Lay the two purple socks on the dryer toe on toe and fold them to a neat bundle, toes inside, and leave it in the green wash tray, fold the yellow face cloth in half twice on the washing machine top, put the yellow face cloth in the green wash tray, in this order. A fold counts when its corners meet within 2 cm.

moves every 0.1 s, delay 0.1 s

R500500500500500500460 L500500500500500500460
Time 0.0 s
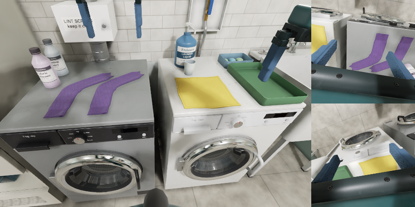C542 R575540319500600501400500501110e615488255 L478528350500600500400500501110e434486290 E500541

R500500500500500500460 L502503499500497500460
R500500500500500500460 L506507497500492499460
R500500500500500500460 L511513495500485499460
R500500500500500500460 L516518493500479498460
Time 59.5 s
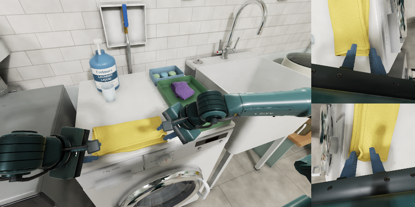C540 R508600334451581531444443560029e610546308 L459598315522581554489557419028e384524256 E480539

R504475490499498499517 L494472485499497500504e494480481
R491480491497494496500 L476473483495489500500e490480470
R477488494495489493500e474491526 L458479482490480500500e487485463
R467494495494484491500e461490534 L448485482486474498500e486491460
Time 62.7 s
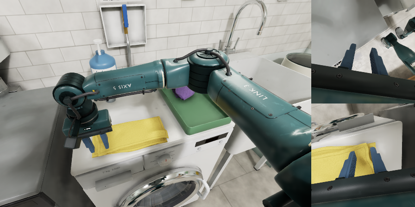C540 R459599318503600500405503470033e532537327 L396572288508599515587500451032e371525207 E480539

R501519500
R501516500
R501511500
R501508500500500500490
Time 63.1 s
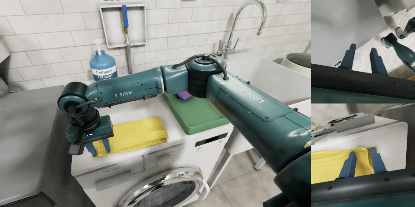C540 R459605318503600501405503470033e531540328 L396572288508599515587500451032e371526208 E480539

R503505501
R504503501499500500490
R505503501499500500490
R505502501499500500491
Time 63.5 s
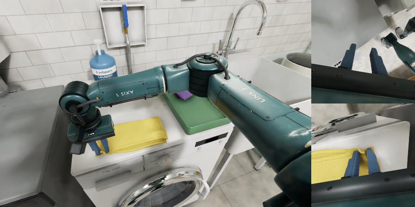C540 R460604318503600501405503470018e532540328 L396573288508599515587500451032e371526207 E480539

R506502501500500500494
R505502501
R504502501 L500500500
hold
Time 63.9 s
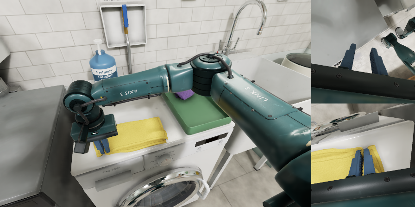C540 R462604319503600501405503470006e534540328 L396572288508599515587500451032e371525207 E480539

hold
hold
R496494500500500500497
R493490499
R494492499
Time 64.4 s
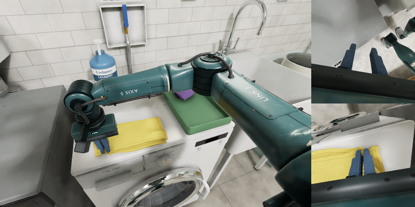C540 R461603319503600501405503470004e534539328 L396572288508599515587500451032e371525207 E480539

hold
hold
hold
hold
